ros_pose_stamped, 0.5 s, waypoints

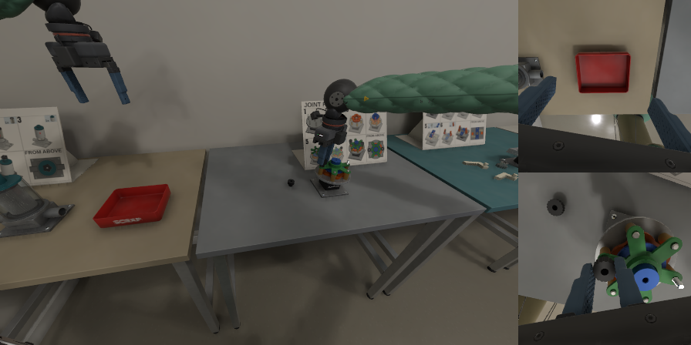R 702 -108 134, 0 1 -100, 76 -65 0, 25. L 555 523 342, 0 1 -100, 11 -99 -1, 110. Base. Camera 147 19 451, 80 15 -58, 19 -98 0
right_pose: {position: {x: 0.7019, y: -0.1078, z: 0.1340}, orientation: {x: -0.908, y: -0.418, z: -0.001, w: 0.003}}
right_gripper: {position: 0.0247}
left_pose: {position: {x: 0.5545, y: 0.5228, z: 0.3425}, orientation: {x: -0.998, y: -0.055, z: -0.001, w: 0.003}}
left_gripper: {position: 0.1100}
base: {forward: 0.0000, left: 0.0000, turn_left: 0.000}

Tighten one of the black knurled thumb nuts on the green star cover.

right_pose: {position: {x: 0.7015, y: -0.1083, z: 0.1334}, orientation: {x: -0.994, y: 0.112, z: 0.004, w: 0.002}}
right_gripper: {position: 0.0000}
left_pose: {position: {x: 0.5544, y: 0.5229, z: 0.3425}, orientation: {x: -0.998, y: -0.055, z: 0.000, w: 0.003}}
